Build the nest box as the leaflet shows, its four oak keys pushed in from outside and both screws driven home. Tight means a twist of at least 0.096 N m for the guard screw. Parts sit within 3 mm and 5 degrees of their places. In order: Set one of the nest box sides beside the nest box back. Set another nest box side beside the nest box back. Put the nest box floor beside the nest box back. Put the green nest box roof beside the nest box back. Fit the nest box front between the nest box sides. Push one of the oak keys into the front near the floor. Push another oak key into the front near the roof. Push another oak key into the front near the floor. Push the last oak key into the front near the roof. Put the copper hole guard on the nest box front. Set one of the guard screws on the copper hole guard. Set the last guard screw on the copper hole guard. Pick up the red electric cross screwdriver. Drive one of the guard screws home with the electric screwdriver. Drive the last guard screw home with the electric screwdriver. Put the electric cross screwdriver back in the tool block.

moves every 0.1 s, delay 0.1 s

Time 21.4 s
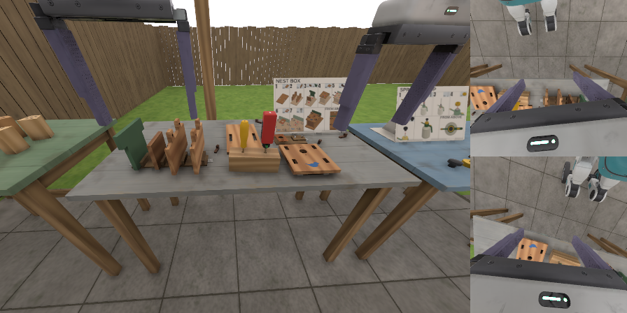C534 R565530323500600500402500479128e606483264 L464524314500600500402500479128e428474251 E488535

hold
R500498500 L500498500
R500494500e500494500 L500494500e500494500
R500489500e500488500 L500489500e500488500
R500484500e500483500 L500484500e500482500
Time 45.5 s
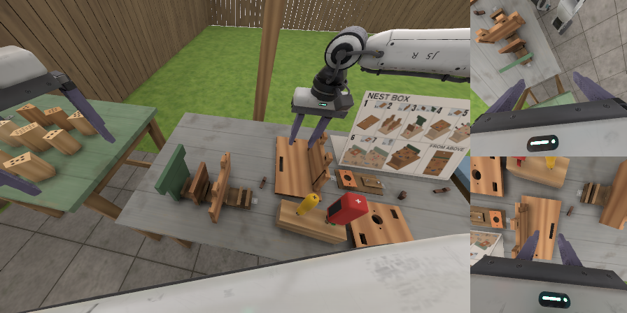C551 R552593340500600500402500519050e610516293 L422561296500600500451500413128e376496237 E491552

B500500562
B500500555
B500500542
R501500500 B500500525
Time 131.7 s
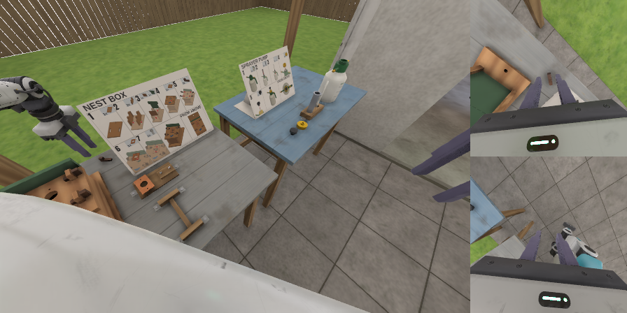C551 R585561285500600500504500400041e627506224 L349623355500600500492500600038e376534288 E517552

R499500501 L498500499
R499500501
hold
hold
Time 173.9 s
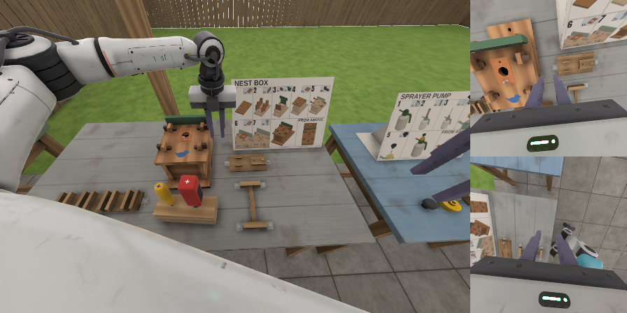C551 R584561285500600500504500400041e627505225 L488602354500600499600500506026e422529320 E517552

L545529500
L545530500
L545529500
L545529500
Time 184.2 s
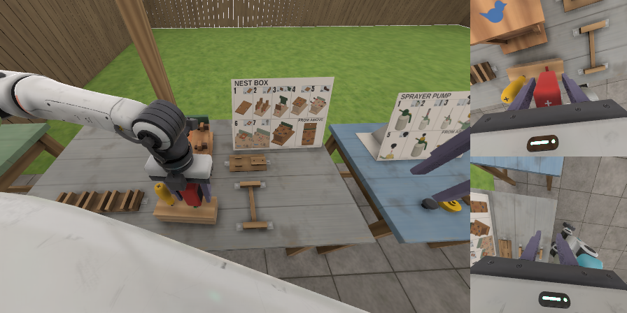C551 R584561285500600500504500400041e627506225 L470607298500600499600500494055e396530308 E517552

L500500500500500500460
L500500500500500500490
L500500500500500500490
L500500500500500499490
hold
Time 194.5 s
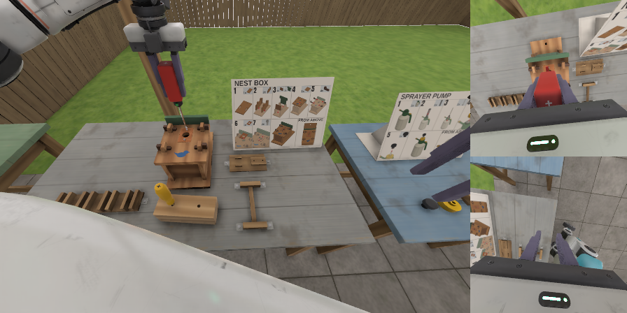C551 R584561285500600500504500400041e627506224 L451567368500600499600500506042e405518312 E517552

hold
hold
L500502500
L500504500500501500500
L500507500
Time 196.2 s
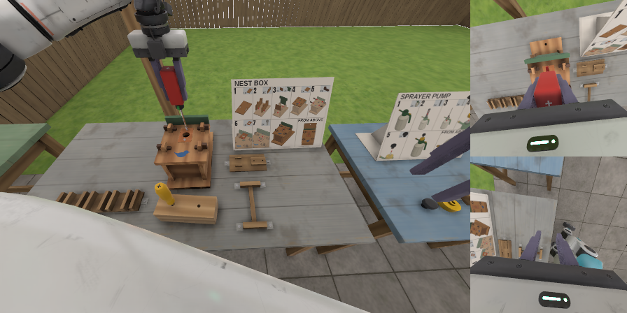C551 R584561285500600500504500400041e627506225 L451571368499600500600501505042e404520312 E517552

L500507500
hold
hold
L499507501
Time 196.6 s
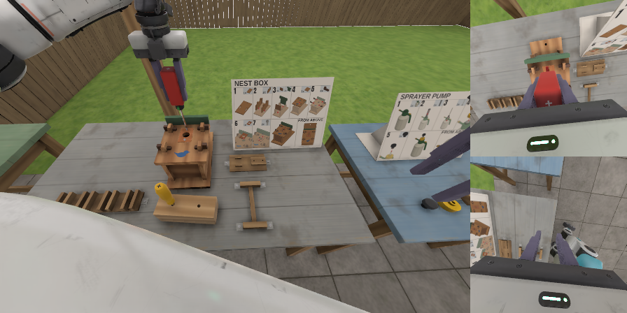C551 R584561285500600500504500400041e627506225 L451571368499600500600501505042e404520312 E517552

hold
hold
hold
L500507500
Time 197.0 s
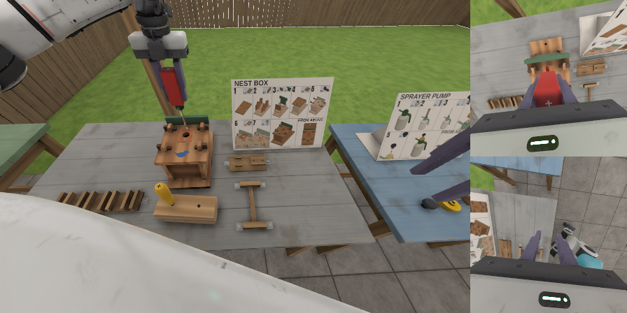C551 R584561285500600500504500400041e627506225 L451571368500600499600500505042e404520312 E517552

hold
hold
hold
L500507500
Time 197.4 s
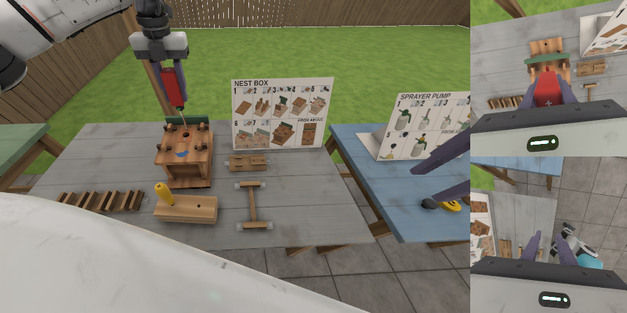C551 R584561285500600500504500400041e627506225 L451571368499600500600501505042e404520312 E517552

hold
hold
L499507501
hold
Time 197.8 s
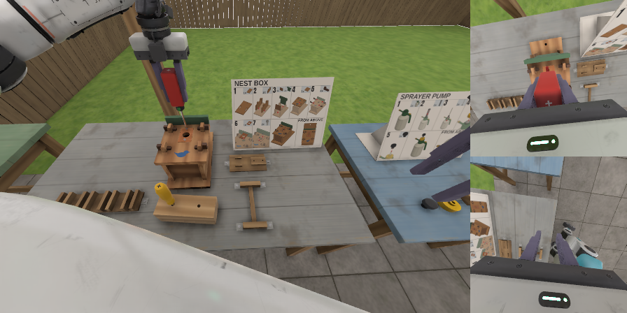C551 R584561285500600500504500400041e627506225 L451572368499600500600501505042e404520312 E517552

L500507500
hold
hold
hold
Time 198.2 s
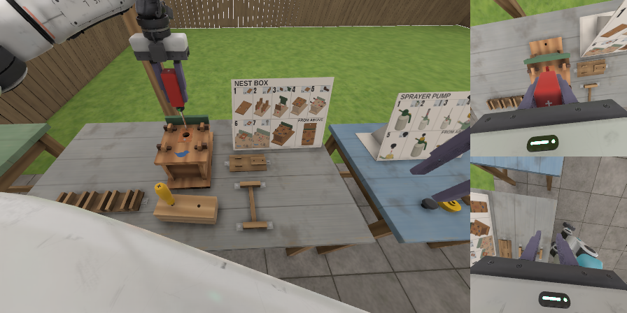C551 R584561285500600500504500400041e627506225 L451572368499600500600501505042e404520312 E517552

L499507501
hold
L500507500
L500507500
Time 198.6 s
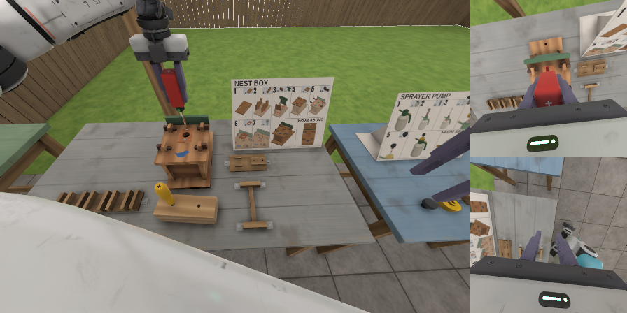C551 R584561285500600500504500400041e627506225 L451572368500600500600500505042e404520312 E517552

hold
hold
L500507500
L500507500
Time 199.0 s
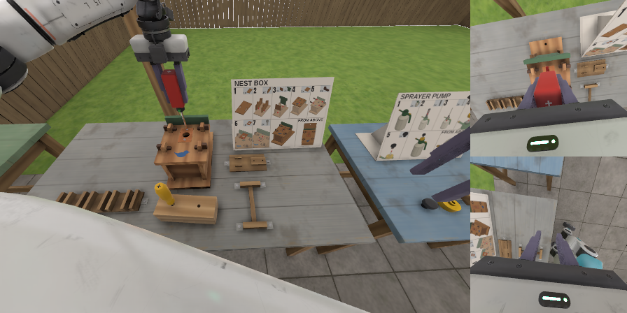C551 R584561285500600500504500400041e627506225 L451573368499600500600501505042e404520312 E517552

hold
hold
hold
hold
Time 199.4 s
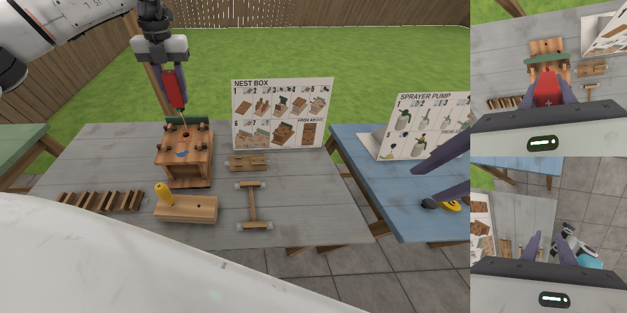C551 R584561285500600500504500400041e627506225 L451573368499600500600501506042e404521312 E517552

L500508500
hold
hold
L500506500500501500500
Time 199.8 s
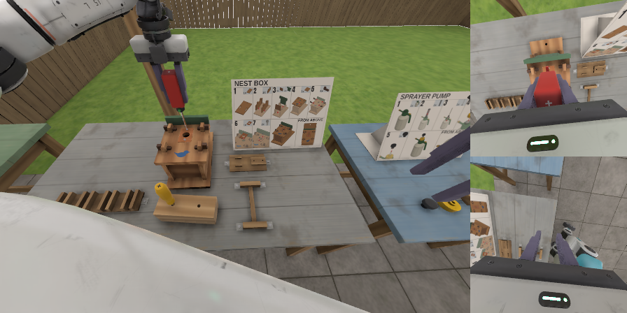C551 R584561285500600500504500400041e627506225 L451573368499600500600501507042e404521312 E517552

L500505500500500500500
L499503500500500500500
L499501500
L500499500
L500497500
L500495500
L500492500
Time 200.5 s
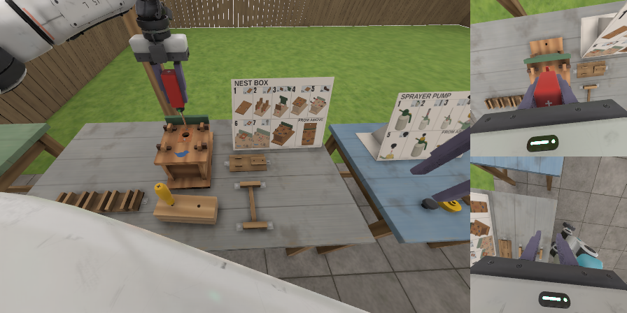C551 R584561285500600500504500400041e627506224 L451573368499600500600501508042e404520312 E517552

L500488499
L500483500
L501481500
L500488499
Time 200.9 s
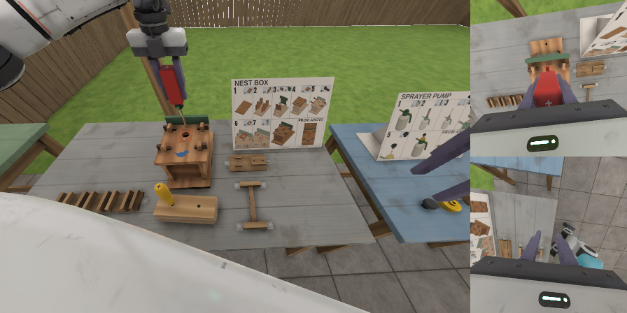C551 R584561285500600500504500400041e627505225 L451568368500600500600500507042e405518312 E517552

L500493500
L500497500
hold
hold
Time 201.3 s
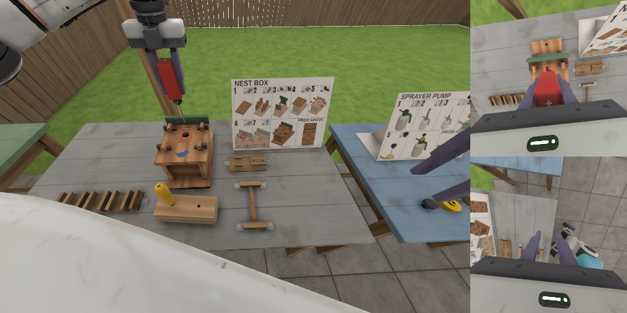C551 R584561285500600500504500400041e627506224 L451565368499600500600501507042e405517312 E517552

L502501491
L505501480500501500500
L509501466500502500500
L512502455499502500500
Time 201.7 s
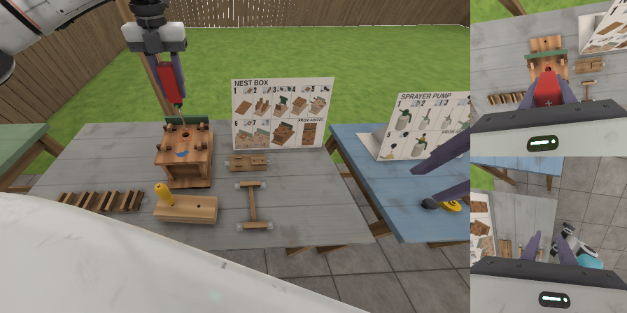C551 R584561285500600500504500400041e627506224 L453566362499600501600501506042e403518311 E517552

L513504451499503500500
L513505450499503499500
L513506450499502499500
L513507450498502500500e491498493
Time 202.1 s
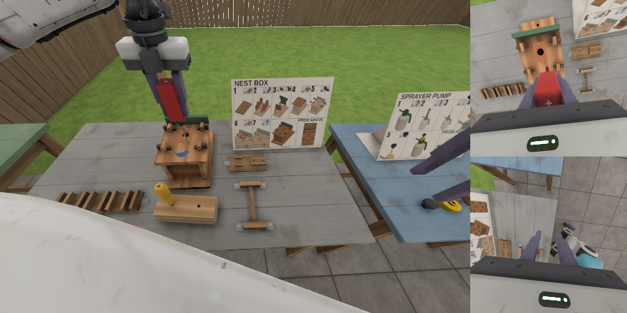C551 R584561285500600500504500400041e627506224 L459569338500600501600500502042e394520306 E517552

L513512451498503500500e493500495
L512518453499503500500e495504497
L512522455499502500500e498506500
L512524456499502500500e501505502
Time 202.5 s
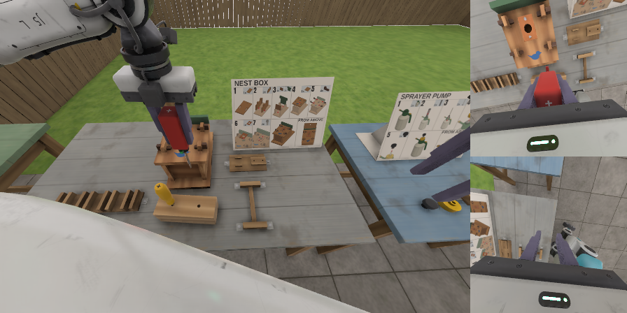C551 R584561285500600500504500400041e627505225 L464575320499600500600501498042e392520304 E517552

L512524456499502499500e504503503
L511523458499502500500
L509518466499502500500
L506512477
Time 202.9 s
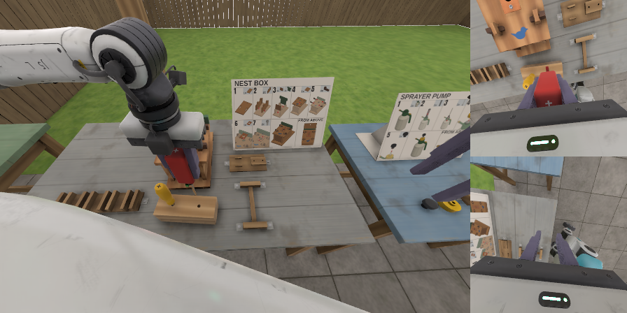C551 R584561285500600500504500400041e627506225 L469586301499600500600501495042e395522307 E517552

L503505489499501499500
L501501497
hold
hold
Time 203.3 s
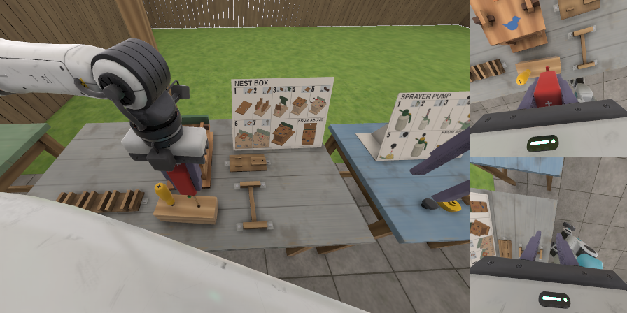C551 R584561285500600500504500400041e627506224 L470588298500600499600500494042e396523307 E517552

L500505500
L500510500
L500512500
L500512500
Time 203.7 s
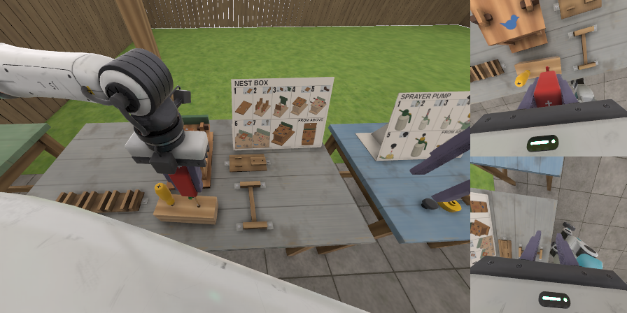C551 R584561285500600500504500400041e627506224 L470591298500600499600500494042e396524307 E517552

L500515500
L500520500
L500525500
L500527500
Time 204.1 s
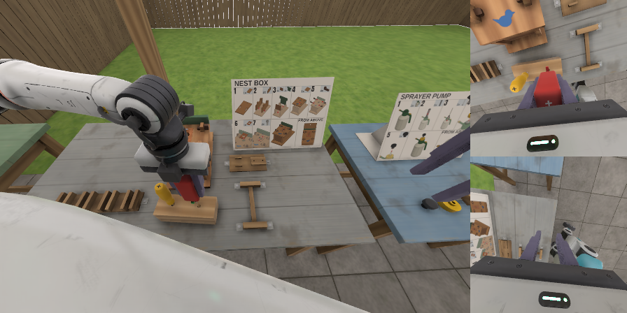C551 R584561285500600500504500400041e627506224 L470601298500600499600500494042e396530308 E517552

L500520500
L500511500
L500504500
hold
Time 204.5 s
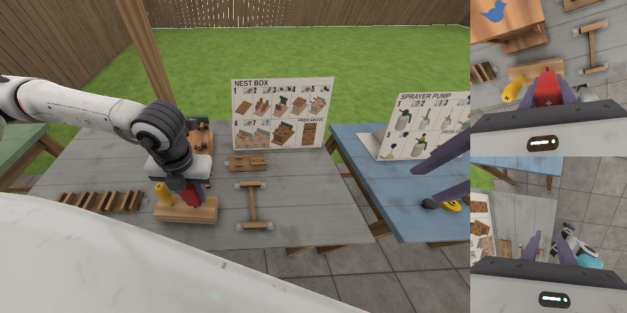C551 R584561285500600500504500400041e627506224 L470607298500600499600500494042e396533308 E517552

L500499500
hold
L500500500500500501524
hold
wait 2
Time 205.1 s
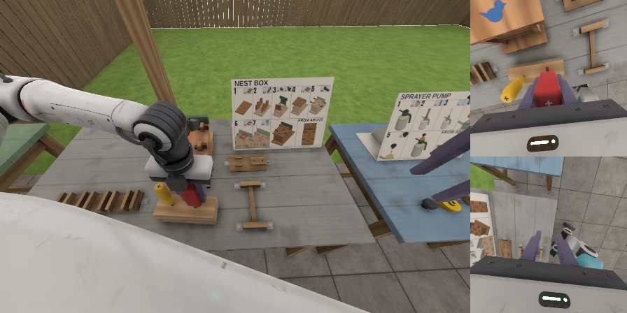C551 R584561285500600500504500400041e627506225 L470607298500600499600500494059e396533309 E517552

hold
hold
hold
hold
L500491500
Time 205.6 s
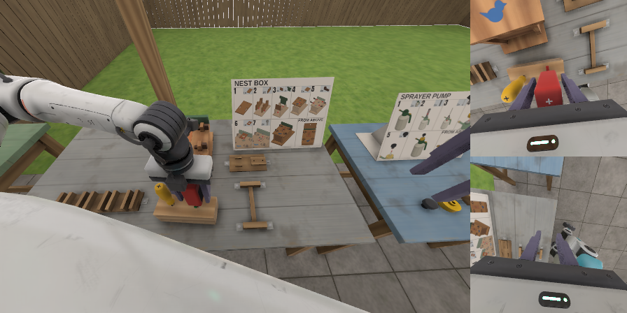C551 R584561285500600500504500400041e627506225 L470607298499600499600501494066e396533309 E517552

L500481500
L500474499e496484498
L500470499500500499500e497481496
L500467500e499485497
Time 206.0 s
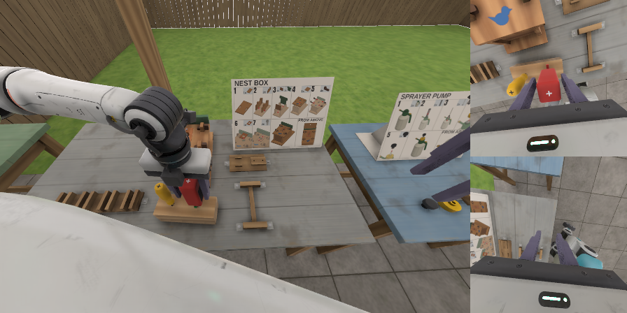C551 R585560285500600500503500400041e627505225 L470597298500600500600500494066e395526308 E517552

L500467500e499485498
L500468500499500500500
L500466500
L500460500
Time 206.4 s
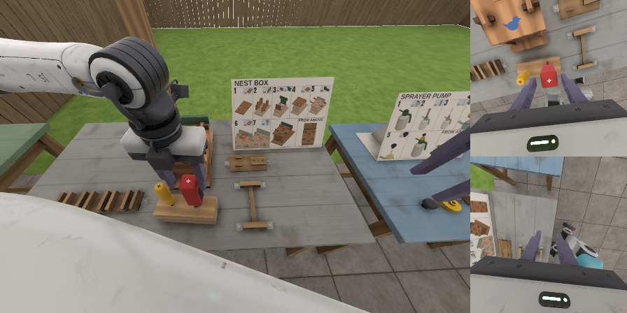C551 R584561285500600500504500400041e627506225 L470583298501600499600499494066e395520306 E517552

L500455500
L500462500
L500474500
L500487500
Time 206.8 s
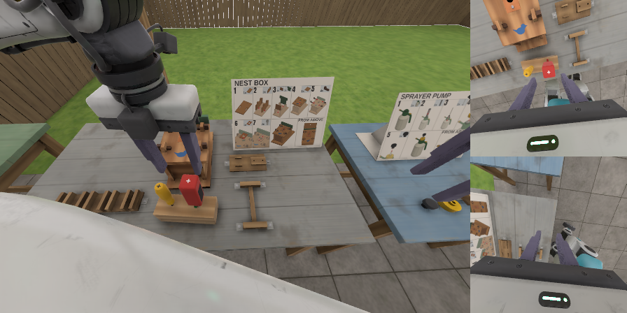C551 R584561285500600500504500400041e627506225 L470566298501600499600499494066e396514306 E517552

hold
hold
hold
hold
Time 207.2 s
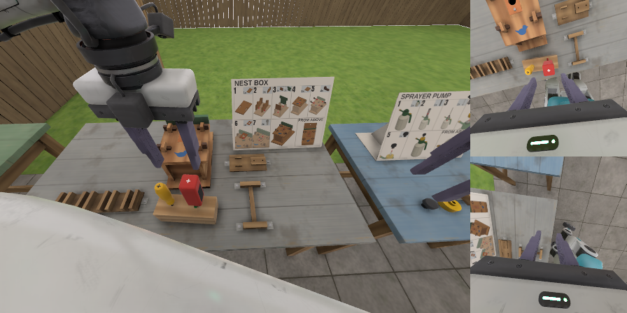C551 R584561285500600500504500400041e627506225 L470564298501600499600499494066e397513306 E517552

hold
hold
hold
hold
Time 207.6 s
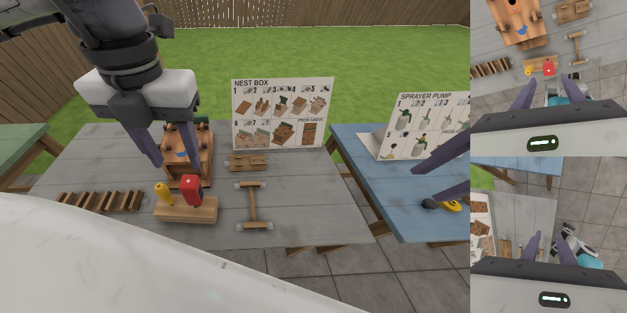C551 R584561285500600500504500400041e627506225 L470564298501600499600499494066e397513306 E517552

hold
hold
hold
hold
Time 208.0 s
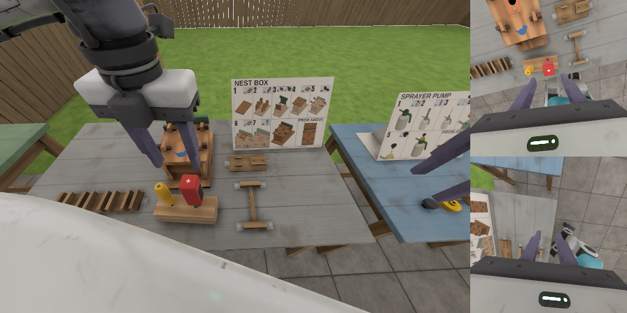C551 R584561285500600500504500400041e627506225 L470564298501600499600499494066e397513306 E517552

done
